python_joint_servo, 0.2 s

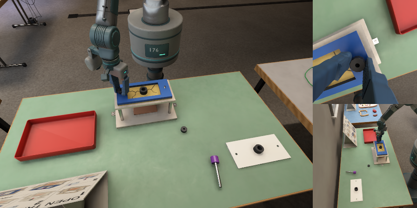R joints 22 41 105 0 34 -169, 533 -202 161, 0 0 -100, -55 -83 0, 28. Torso joints 251. Base. Camera 1069 -75 695, -64 5 -77, 7 100 1
arm.servo_j([0.384, 0.712, 1.831, 0.006, 0.599, -2.946])
arm.gripper.move(0.028)
torso.move(0.251)
base.move(0.000, 0.000, 0.000)

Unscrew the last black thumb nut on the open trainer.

arm.servo_j([0.382, 0.708, 1.842, -0.001, 0.578, -2.956])
arm.gripper.move(0.000)
